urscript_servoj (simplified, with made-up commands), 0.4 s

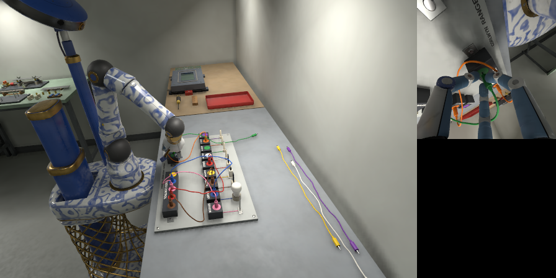R joints 49 0 26 134 30 74 -159, 293 33 74, -15 60 -79, -45 67 59, 14, tips 0 -23 146, 11 0 144, -12 1 144. Torso joints 433. Base. Camera 412 -934 702, 4 85 -52, 99 -9 -7
servoj([0.8618, 0.0009, 0.4580, 2.3348, 0.5317, 1.2903, -2.7798])
rq_move(229)
set_thumb([0.000, -0.023, 0.146])
set_index([0.011, 0.000, 0.144])
set_middle([-0.012, 0.001, 0.144])
set_torso([0.433])
set_base([0.000, 0.000, 0.0000])

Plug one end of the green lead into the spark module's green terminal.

servoj([0.8601, 0.0066, 0.4585, 2.3395, 0.5309, 1.2787, -2.7817])
rq_move(254)
set_thumb([0.000, -0.020, 0.147])
set_index([0.006, 0.001, 0.138])
set_middle([-0.007, 0.002, 0.139])
set_base([0.000, 0.000, 0.0001])
